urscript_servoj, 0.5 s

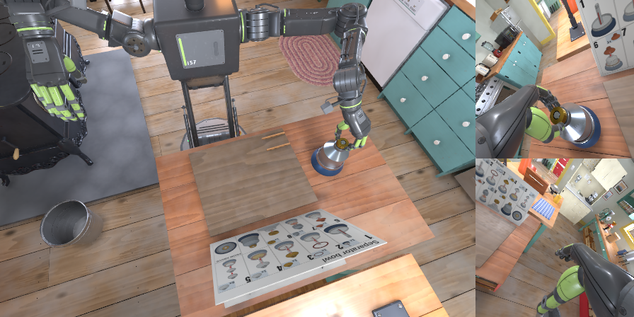R joints 8 121 30 111 -66 79 -146, 368 -324 383, 0 0 -100, 100 0 0, 96, tips 15 -12 123, 21 106 124, 4 106 125, -13 107 122, -28 104 102. L joints 119 72 -114 103 67 -74 65, 507 426 160, 0 -1 -100, -86 -50 1, 30, tips 15 -25 124, 24 -70 125, 6 -70 124, -10 -40 59, -21 -40 54. Torso joints 399. Base. Camera 825 -19 827, -43 10 -90, 19 98 1
servoj([0.1351, 2.1047, 0.5295, 1.9381, -1.1491, 1.3705, -2.5463]) # right
rq_move(0) # right
set_thumb([0.015, -0.012, 0.123]) # right
set_index([0.021, 0.106, 0.124]) # right
set_middle([0.004, 0.106, 0.125]) # right
set_ring([-0.013, 0.107, 0.122]) # right
set_little([-0.028, 0.104, 0.102]) # right
servoj([2.0756, 1.2535, -1.9948, 1.8044, 1.1640, -1.2848, 1.1278]) # left
rq_move(176) # left
set_thumb([0.015, -0.025, 0.124]) # left
set_index([0.024, -0.070, 0.125]) # left
set_middle([0.006, -0.070, 0.124]) # left
set_ring([-0.010, -0.040, 0.059]) # left
set_little([-0.021, -0.040, 0.054]) # left
set_torso([0.399])
set_base([0.000, 0.000, 0.0000])

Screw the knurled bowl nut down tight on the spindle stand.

servoj([0.1353, 2.1033, 0.5284, 1.9391, -1.1508, 1.3701, -2.5461]) # right
servoj([2.0301, 1.3315, -1.9493, 1.5736, 1.7875, -0.9978, -0.1733]) # left
rq_move(215) # left
set_thumb([0.017, -0.041, 0.120]) # left
set_index([0.023, -0.062, 0.123]) # left
set_middle([0.006, -0.061, 0.122]) # left
set_ring([-0.010, -0.042, 0.057]) # left
set_little([-0.021, -0.041, 0.052]) # left
set_base([0.000, 0.000, -0.0001])
